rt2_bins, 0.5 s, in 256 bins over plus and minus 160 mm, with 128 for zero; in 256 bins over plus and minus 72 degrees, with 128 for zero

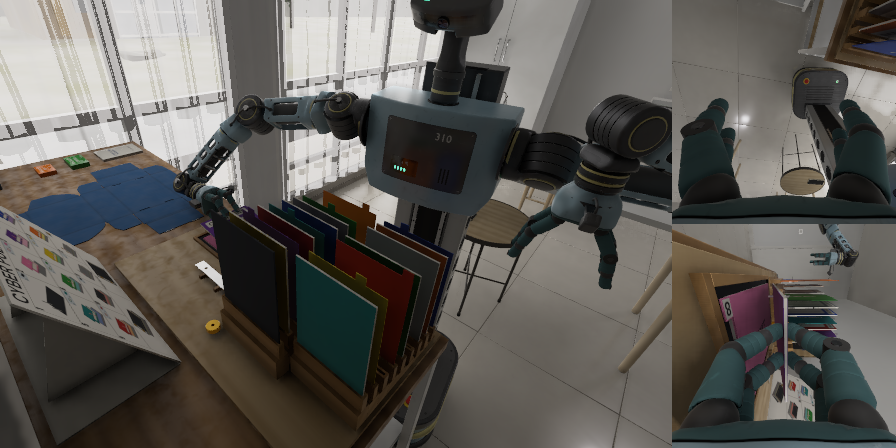R 302 -447 64, 17 99 -2, 1 2 100, 0, tips 19 -6 130, 19 7 131, -19 7 131, -19 -6 130. L 273 298 234, 0 0 -100, 0 -100 0, 112, tips 19 66 131, 19 -66 131, -19 -66 131, -19 66 131. Base. Camera 854 209 576, -72 -42 -55, -53 85 5

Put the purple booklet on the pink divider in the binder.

0 128 128 127 126 129 128 255 128 124 131 128 134 134 128 134 134 128 122 134 128 128 128 128 128 128 0 128 128 128 128 128 128 128 128 128 128 128 128 128 128 128
